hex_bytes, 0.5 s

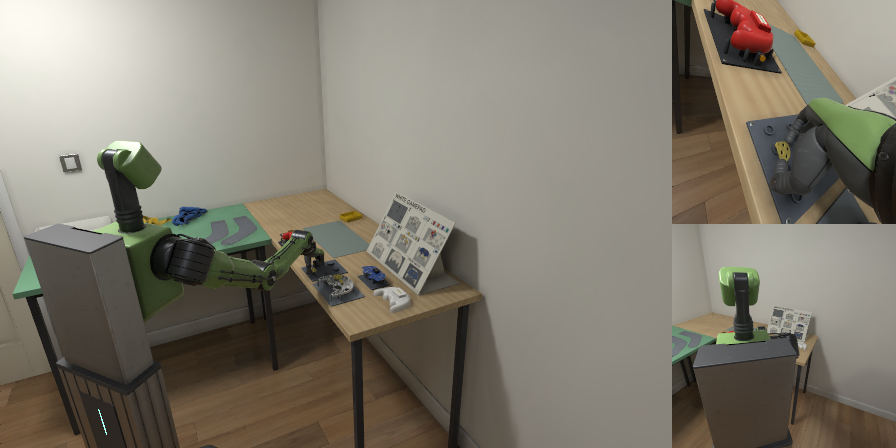R -129 891 1651, 0 100 0, 40 0 92, 15, tips 17 25 107, 17 66 108, 7 44 71, -10 40 63. Base. Camera 892, -2 38 92, 100 4 0

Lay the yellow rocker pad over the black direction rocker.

7FF84259A800800800DC1800800800800800800800800800800800800800800800
